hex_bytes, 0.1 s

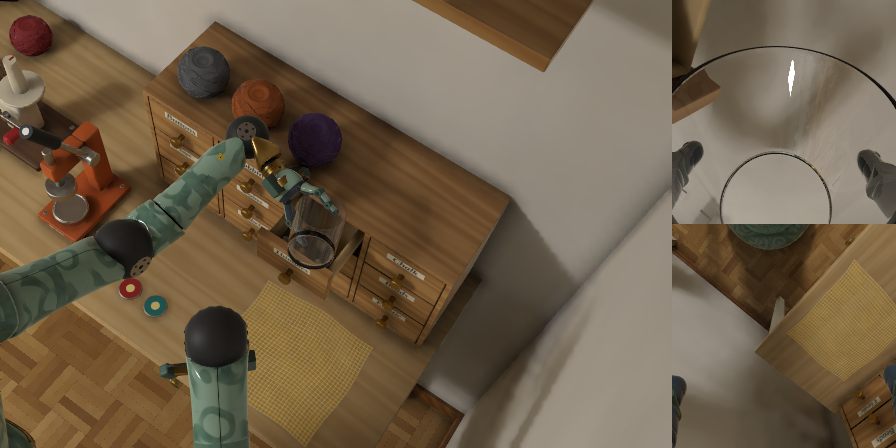R -56 940 279, 0 100 0, -19 0 98, 83, tips 0 -50 96, 0 49 97. L 64 1021 557, 65 23 -73, 51 -84 19, 68, tips 0 39 97, 0 -41 97. Camera 1361, 8 87 48, 100 -9 0

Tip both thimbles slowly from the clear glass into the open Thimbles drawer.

8008008008008008000008008008008008008008178257F783083585D5A2800800800800800800
